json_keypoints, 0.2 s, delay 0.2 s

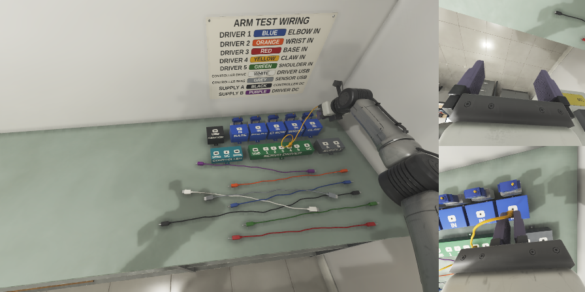R 728 -562 955, 51 -3 -86, -7 -100 0, 11. L 311 366 1218, 0 0 -100, 0 -100 0, 94. Base. Head -10 52. Camera 234 -13 1471, 61 -11 -79, -17 -98 0
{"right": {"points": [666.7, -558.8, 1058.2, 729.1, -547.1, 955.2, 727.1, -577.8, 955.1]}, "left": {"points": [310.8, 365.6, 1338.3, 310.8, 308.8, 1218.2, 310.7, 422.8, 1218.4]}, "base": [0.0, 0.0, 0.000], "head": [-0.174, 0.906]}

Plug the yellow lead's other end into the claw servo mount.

{"right": {"points": [671.6, -557.8, 1048.3, 733.7, -551.9, 945.3, 732.3, -571.8, 945.3]}, "left": {"points": [310.6, 365.5, 1337.9, 310.5, 308.5, 1218.0, 310.5, 422.5, 1217.9]}, "base": [0.1, 0.0, 0.000], "head": [-0.173, 0.906]}
